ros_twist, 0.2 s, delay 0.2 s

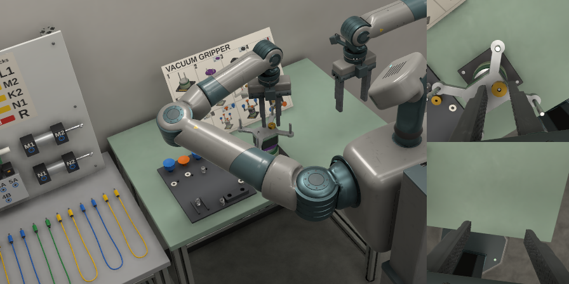R 446 -101 178, 0 0 -100, 9 -100 0, 84. L 518 148 144, 0 0 -100, -36 -93 0, 34. Base. Camera -773 725 1355, 71 -21 -67, -37 -92 -11

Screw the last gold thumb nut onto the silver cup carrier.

right_twist: {linear: {x: -0.002, y: -0.001, z: 0.001}, angular: {x: 0.00, y: 0.00, z: 0.00}}
right_gripper: {position: 0.084}
left_twist: {linear: {x: 0.006, y: 0.074, z: 0.038}, angular: {x: 0.00, y: -0.01, z: 1.33}}
left_gripper: {position: 0.034}
cmd_vel: {linear: {x: 0.000, y: 0.000}, angular: {z: 0.00}}
